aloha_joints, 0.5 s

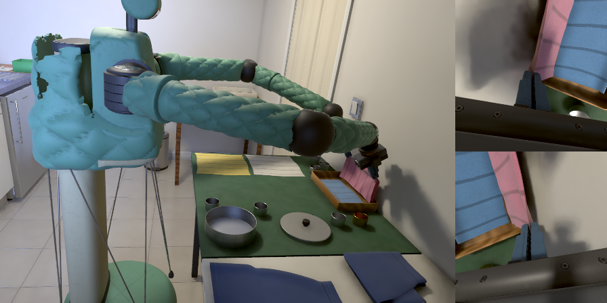R joints 89 36 -100 83 -109 53 -37, 1010 -170 147, 50 14 -86, 87 0 50, 3. L joints 91 26 -103 80 -110 54 -29, 1011 49 147, 49 -14 -86, -87 0 -50, 2. Torso joints 690. Base. Camera 226 -1238 646, 16 92 -36, 99 -14 9
[1.588, 0.455, -1.797, 1.390, -1.917, 0.946, -0.512, 0.02, 1.562, 0.625, -1.753, 1.440, -1.901, 0.930, -0.650, 0.03, 0.690, 0.000, 0.000, 0.000]

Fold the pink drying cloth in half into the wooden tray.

[1.576, 0.460, -1.803, 1.403, -1.939, 0.937, -0.493, 0.00, 1.548, 0.630, -1.757, 1.451, -1.921, 0.919, -0.634, 0.05, 0.690, 0.000, 0.000, 0.000]
